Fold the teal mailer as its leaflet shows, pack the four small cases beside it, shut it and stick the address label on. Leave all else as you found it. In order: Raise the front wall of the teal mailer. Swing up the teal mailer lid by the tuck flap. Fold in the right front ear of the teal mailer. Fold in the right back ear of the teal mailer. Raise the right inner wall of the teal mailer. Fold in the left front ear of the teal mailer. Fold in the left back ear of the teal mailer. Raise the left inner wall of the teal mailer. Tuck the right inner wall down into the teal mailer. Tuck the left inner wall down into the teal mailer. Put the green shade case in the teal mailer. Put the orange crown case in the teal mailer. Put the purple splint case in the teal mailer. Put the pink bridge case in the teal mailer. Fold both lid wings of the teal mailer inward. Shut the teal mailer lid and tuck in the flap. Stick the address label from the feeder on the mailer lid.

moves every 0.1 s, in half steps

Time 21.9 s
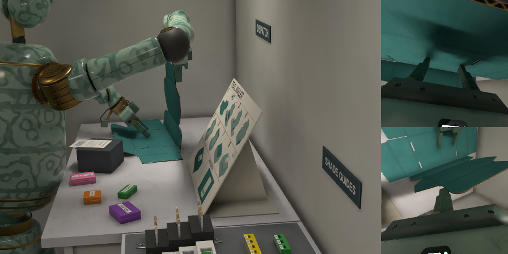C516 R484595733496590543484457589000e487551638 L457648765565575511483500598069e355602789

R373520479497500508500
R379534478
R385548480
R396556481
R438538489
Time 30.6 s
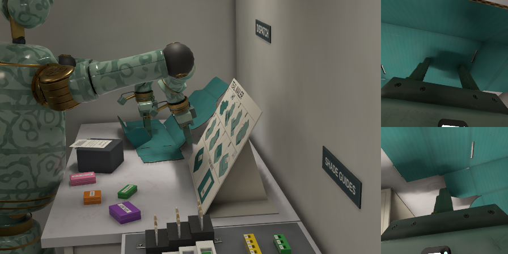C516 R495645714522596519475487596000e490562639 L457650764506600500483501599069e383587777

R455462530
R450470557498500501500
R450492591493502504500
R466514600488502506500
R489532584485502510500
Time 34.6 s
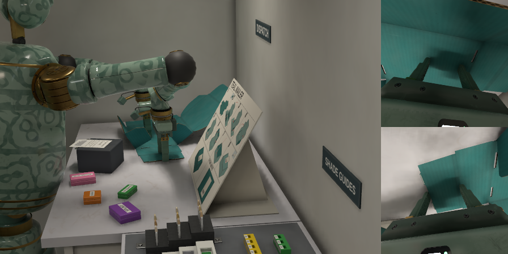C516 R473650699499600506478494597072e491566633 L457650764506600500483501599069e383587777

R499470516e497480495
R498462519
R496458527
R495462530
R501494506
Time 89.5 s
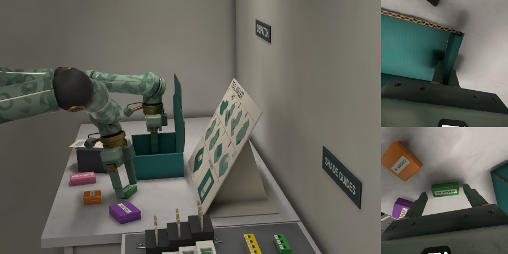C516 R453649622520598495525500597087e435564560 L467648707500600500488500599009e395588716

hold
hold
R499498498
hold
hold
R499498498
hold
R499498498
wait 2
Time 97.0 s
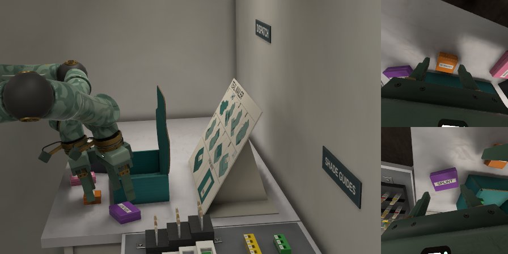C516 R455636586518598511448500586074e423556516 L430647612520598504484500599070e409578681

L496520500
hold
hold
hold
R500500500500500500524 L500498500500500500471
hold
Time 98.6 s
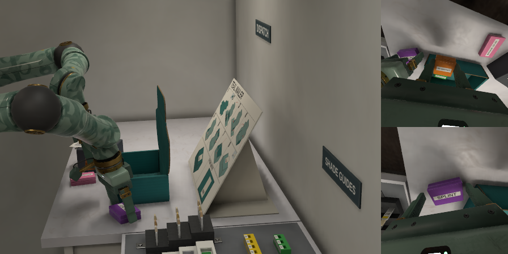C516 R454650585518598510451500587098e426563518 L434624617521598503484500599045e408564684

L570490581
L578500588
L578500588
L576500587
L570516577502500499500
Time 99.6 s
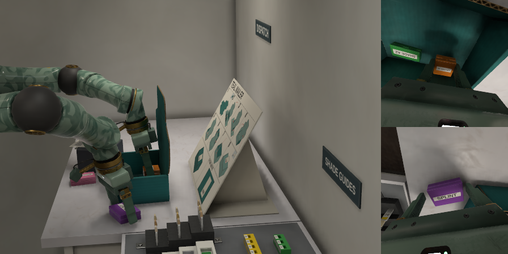C516 R455650586518598510451500587098e426563518 L467645647520598504484500599045e405584697

L501532497
L498510496
hold
hold
R500498500500500500471 L497500499500500500511
hold
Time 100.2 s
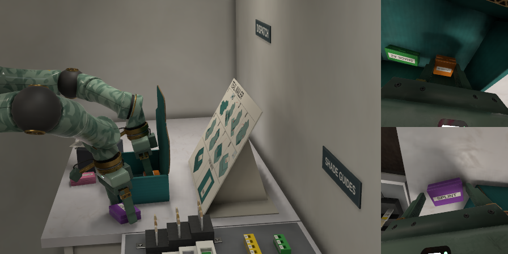C516 R454650586518598510450500587093e426563518 L467648647521598503484500599047e405586697

hold
R498500501
R498490501 L497490499
R498446501500500500494 L485446497
R498400501 L470400495500502500500
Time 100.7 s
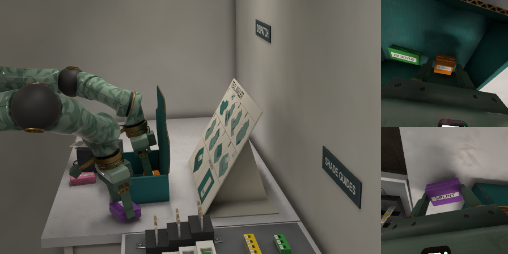C516 R455645586518598510451500587073e425561517 L466643647521598503484500599056e405583698

R497390513500504500500 L459388494500508500500
R498406532500508500500 L453406497501516502500
R503444568500518500500 L446446500501538502500
R506476600500528500500 L438482502499560503500e476514550
R506492618500532500500 L430498504499568503500
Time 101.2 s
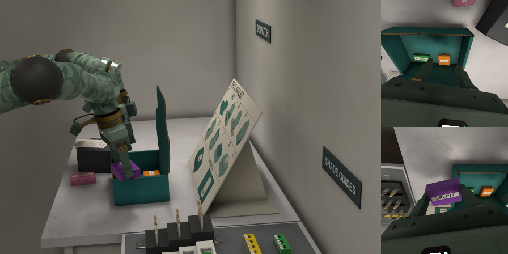C516 R455625600519598508463500593073e427550528 L452624646521598497512500599056e401574708

R503502617500532500500 L428500503501570502500
R501524596502526499500 L427500501501570502500
R501552569502518499500 L427500501501570502500
R502586535502510499500 L429500502501570502500
R503608510 L429500502499570503500
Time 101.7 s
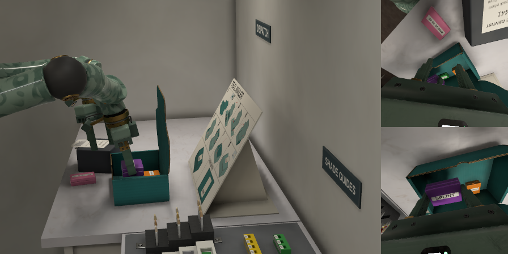C516 R456633622520598503483501599073e433557554 L435624647516598487566499575056e393580720

R501586497 L427502501499570503500
R498548496 L432510503501566502500e476532523
R498520496 L450544503501546502500
L471574501500524500500
L487554500500510500500
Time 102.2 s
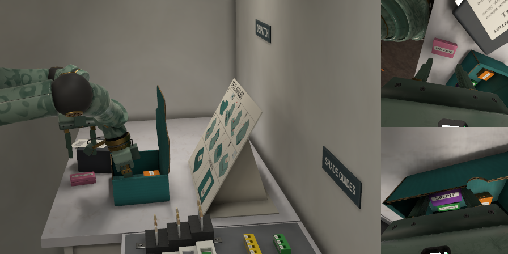C516 R456649623520598504484500599073e435565555 L419630648507598480595500531056e387591725

L496518500
hold
hold
R500500500500500500511 L500500500500500500538
hold
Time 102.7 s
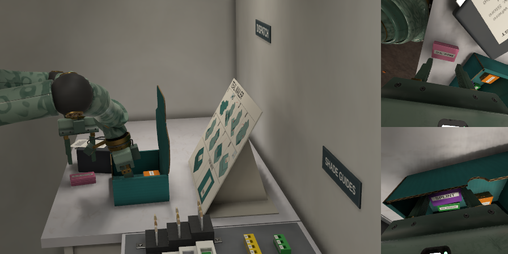C516 R457649622521598503484500599075e435565555 L418635648506598480596500528056e386592725

hold
L497498499
R499490498 L497502499
R499446498 L495526503500504500500
R497400499500502500500 L490552507500508500500
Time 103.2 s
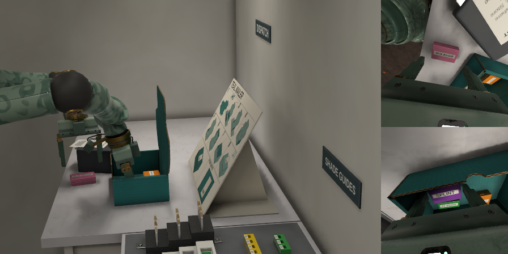C516 R457644622521598504484500599084e434562554 L418638649506598480596500527094e385594725

R497386495500506500500 L491558505500506500500
R499394485501516502500 L496550502
R504420464503536505500 L499530498
R507446447505556509500 L500510500500500500500
R507456438506564508500
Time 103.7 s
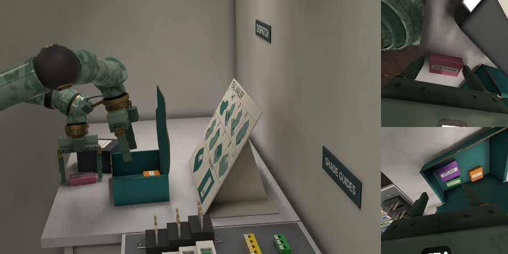C516 R458619615518598501511497599084e430548546 L417649649505598480597500524094e382602725

R507458438506564508500
R507458438505564509500
R505458439505564509500
R505458439505564509500
R505458439505564509500
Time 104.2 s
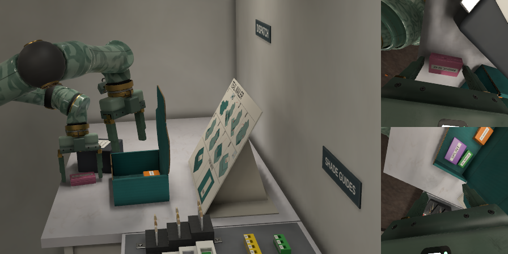C516 R459609600510599498562495578084e426544533 L417649649505598480597500524094e382602725

R506458441505564509500
R506458441504564507500e477482463
R506458441504564507500
R506460445504560507500 L497498499
R503476467503536505500
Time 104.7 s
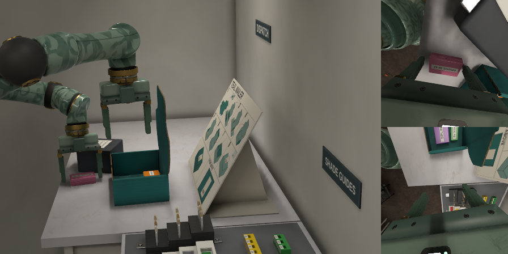C516 R461597583502600499596499527084e420541522 L417649649505598480597500524094e382602725

R501492488501512502500
hold
hold
L500498500500500500471
hold
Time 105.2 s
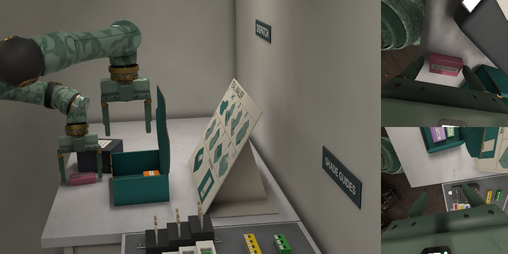C516 R461595580500600500599500516084e419541521 L417649649505598480597500524094e382602725

hold
hold
L497492499
L500446500
L502400499500500500490
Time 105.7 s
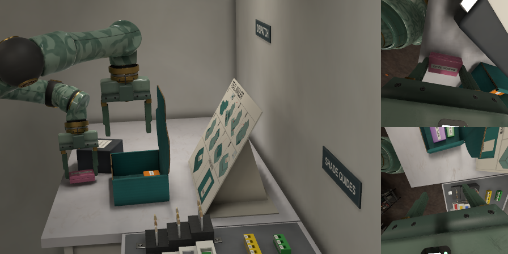C516 R461596580500600500599500516084e419541521 L417647649505598480597500524071e384598726

L506392499500494500500e522428500
L514406497500484500500
L531442495500464500500
L548476493500444500500
L555494493500434500500
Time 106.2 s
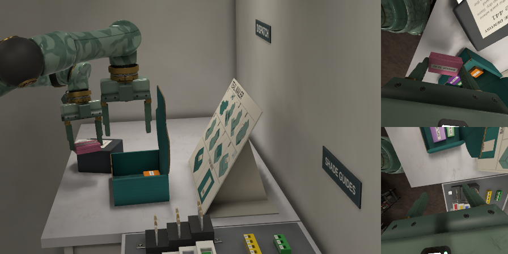C516 R461595580500600500599500516084e419541521 L424624648510598482587500549071e390582723

L557498493499432498500
L556498492499432498500
L555498493499434498500e526482467
L555498494501434497500e524482468
L555498494501434497500e526478462
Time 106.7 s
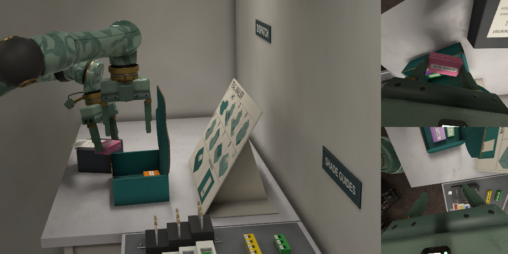C516 R461595580500600500599500516084e419541521 L440624646519598492540500592071e396576715

L555498494499432498500
L551504494500434500500
L540524495500448500500
L529550496499462498500
L515586499499480498500
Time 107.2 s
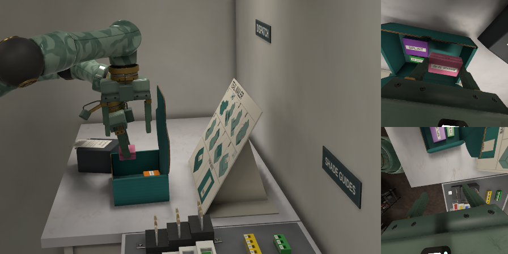C516 R461595580500600500599500516084e419541521 L453629645520598503486500599071e402574704

L502606499
L497584499
L497550499
L497520499
hold
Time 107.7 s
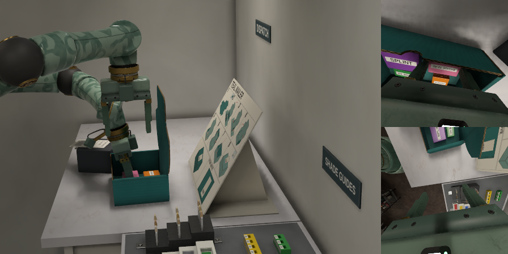C516 R461595580500600500599500516084e419541521 L453648645520598503484500599071e403585703

hold
L497500499500500500510
L497500499500500500509
L498490501
L498446501
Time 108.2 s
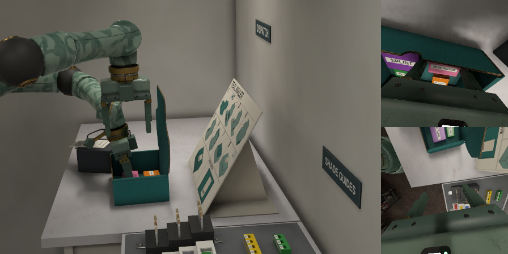C516 R461595580500600500599500516084e419541521 L453647645520598503484500599080e402585703

L500400500
L498386505503506501500
L497396515504516503500
L492422533503536505500
L490446550504554507500
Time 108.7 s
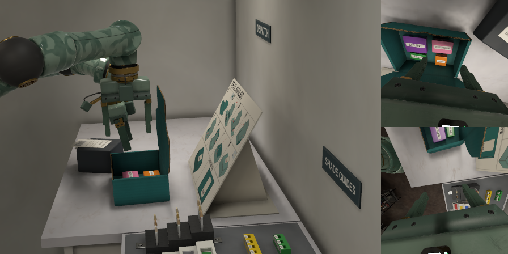C516 R461595580500600500599500516084e419541521 L452621648519598502499499600080e401569707

L487456558505564509500e476504541
L487458558507564510500
L487460558506564508500
L487460558506564508500
L486458561507564510500
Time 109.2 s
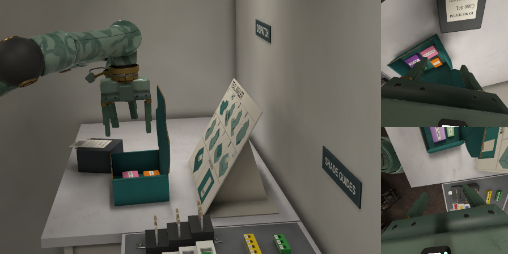C516 R461595580500600500599500516084e419541521 L449609665512599497557496582080e394569718

L487456558507564510500
L487456558506564508500
L486458561506566508500
L486458561506566508500
L488460556506560508500
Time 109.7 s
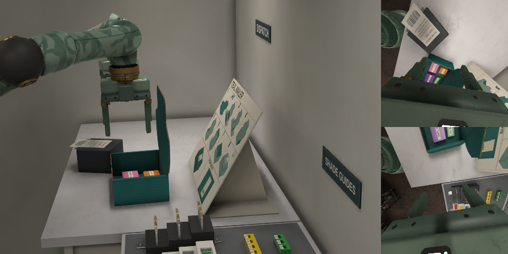C516 R461595580500600500599500516084e419541521 L446599680503600498593498538080e389565723

L492476533504536504500
hold
L500498500501500502500
hold
hold
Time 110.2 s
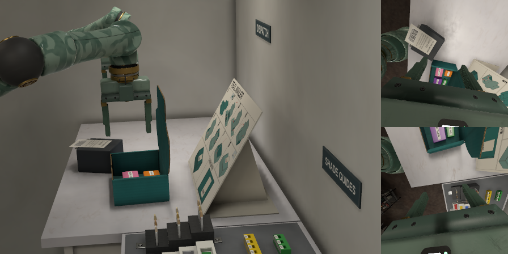C516 R461595580500600500599500516084e419541521 L445594686500600500599500516080e388564724

R539494541505500502461 L548498476487500497465
R578492579508500503500 L599492452475500495500
R596496592511498504500 L620496446470498495500
R589500587510498502500 L609502449471498497500
R554524558507500501500 L564528463482500496500
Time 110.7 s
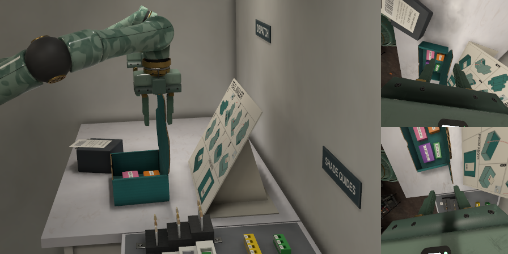C516 R480595598497600506599502517045e428544545 L468594675501598479599502516045e402566704

R523556528 L525560483494500496500
R507576510 L509576495
R502578504 L502576499499498498500
R500546500 L499546498
R499512498 L497512499
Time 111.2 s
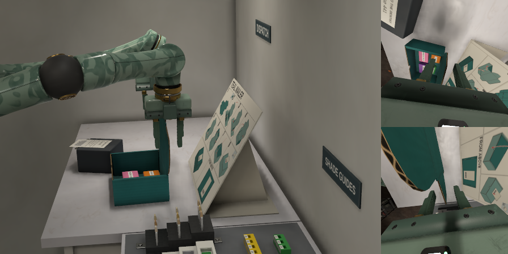C516 R483612602497600508599502517045e432554547 L472611673503597476599501517045e403578704

hold
hold
R500498500502500499460 L500500500500500500460
R498498501502500499460 L500500500500500500460
R498498501500500500460 L497498499500500500476
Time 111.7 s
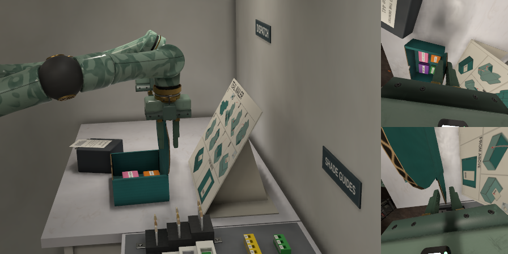C516 R483612602497600509599501517009e432554547 L472611673503597476599501517002e403578704

hold
R497500499500504500500 L497498499500496500500
R488498499499530498500 L489498496500472500500
R479498499499556498500 L478498493500446500500
R474498502500566500500 L473498487501434497500
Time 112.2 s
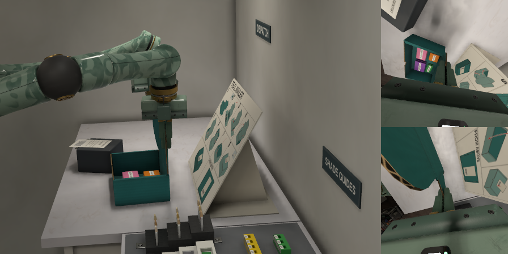C516 R482612602499600509600500501002e432553544 L470611673507597477595501532002e400579709

R473500505500566500500 L474498484501432497500
R472500507501568497500 L477500480500432496500
R471500510501568497500 L478500478499434494500
R472500512503568496500 L479500477499434494500
R473502514504568496500 L483500475498434492500
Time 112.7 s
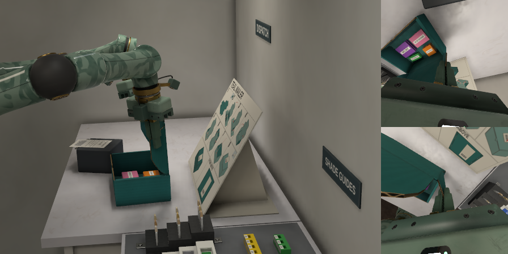C516 R474612604510599508576497435002e430551538 L463611667524596488550498586002e395577717

R477502516504566496500 L485502474497434490500
R478504518506566495500 L485504474496434488500
R478506518510566488500 L486506473495436482500
R474510515513562482500 L485510474496440475500
R470520506515542468500 L477518480499458462500
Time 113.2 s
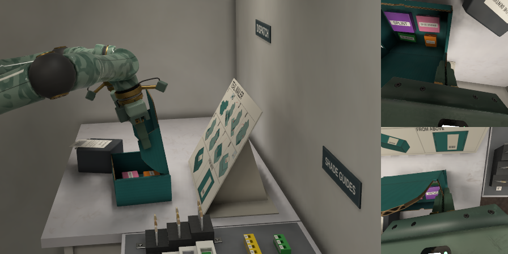C516 R468614609527596505524499403002e430551538 L459613660540592505490499600002e395571717

R466530499514524453500 L470530489505478448500
R464538496514512444500 L467538492509490437500
R468540494511504443500 L470540495509496439500
R480526497507502465500e504496516 L482524496505498462500
R493508499e501496511
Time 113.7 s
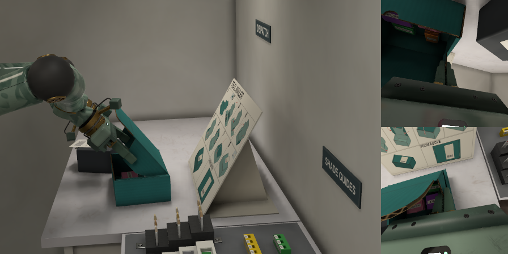C516 R460622608566574511515502401002e430551537 L451622658576564514481502598002e392581720

hold
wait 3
L498498501
hold
hold
L498498501499500498538
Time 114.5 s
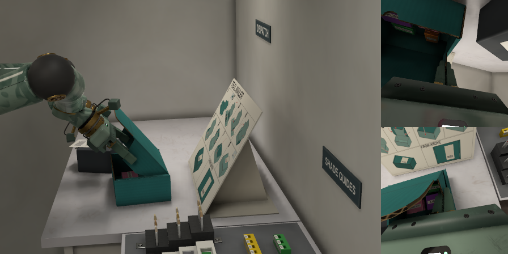C516 R460622609568573511514502401002e430551537 L451622658577562514481502598002e392581720

hold
hold
hold
L497500499
L481508494
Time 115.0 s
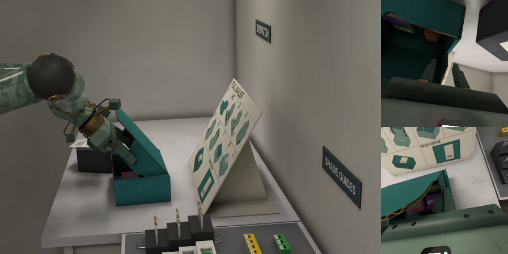C516 R460622608567573511514502401002e430551537 L450622658577562514480502598040e392581721

L463516489499498498500
L455520487499496498500e508510489
L458520488502496499500
L474512493
L489504505499500503500
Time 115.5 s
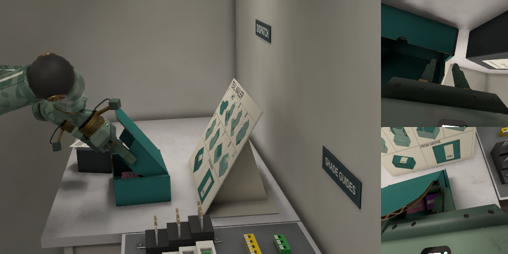C516 R460622608567573511514502401002e430551537 L441627655578561516478502598040e394584718

L486498552497500515500
L477490597495500525500
L476480607494500532500
L481464590496502536500
L491430554496506540500
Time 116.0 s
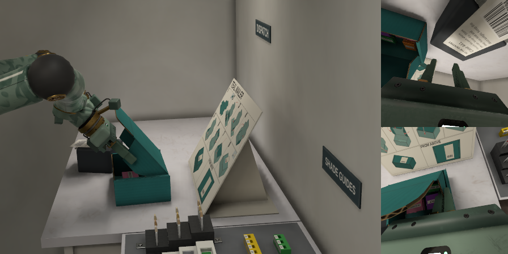C516 R460622609567573511514502401002e430551537 L436621679558581512479500598040e375577737

L500400522497510547500
L504386504496512549500
L506384490498514548500
L511400461498524546500
L517420428498534541500
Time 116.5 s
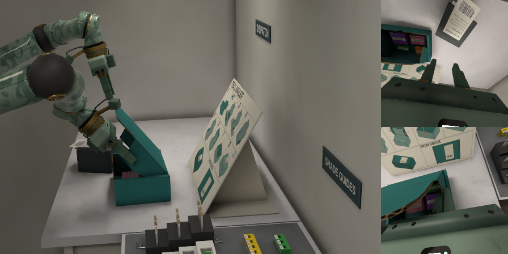C516 R460622609567573511514502401002e430551537 L438594677523597503494498600040e380554729

L522440406499534534500
L522458393500528527500
L522482384500516513500
L523500383
L523512390
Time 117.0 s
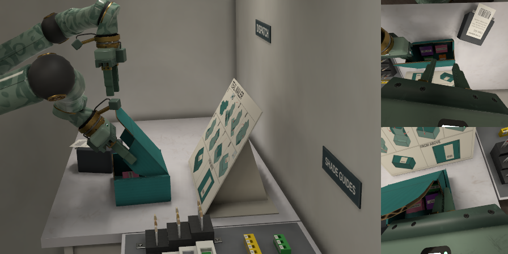C516 R460622608567573511514502401002e430551537 L445585644503600501516499599040e396544701

L518518403
L510532444
L502544481e516532496
L500532500
hold
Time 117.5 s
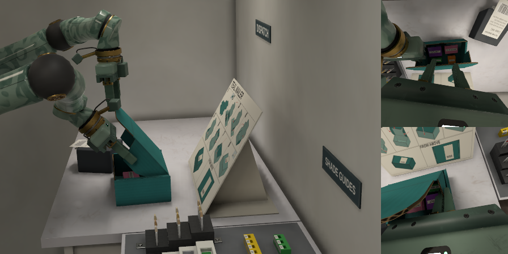C516 R460622608567573510513502401002e430551537 L446592634503600500516499599040e402548691

hold
R498498501502498499528
hold
hold
hold
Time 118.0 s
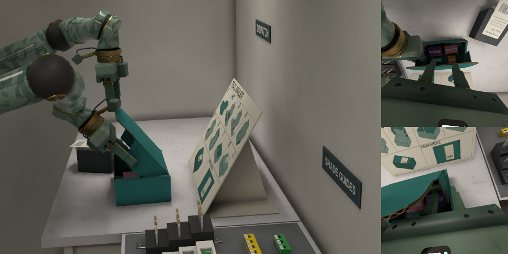C516 R460622608568573511514502401030e430551537 L446592633504600500516499599040e402548691

R497502499
R482510496
R465520493
R456524493
R459524494
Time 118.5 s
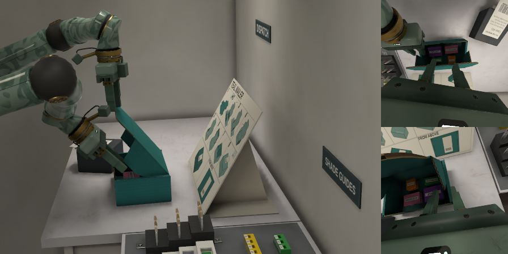C516 R453627607568573512514502401030e431553538 L446592633504600500516499599040e402548691

R476514497
R493504490499500503500
R509498446497500515500
R519496401496498527500e459500371 Le500502500
R526494388492494529500 L497504499
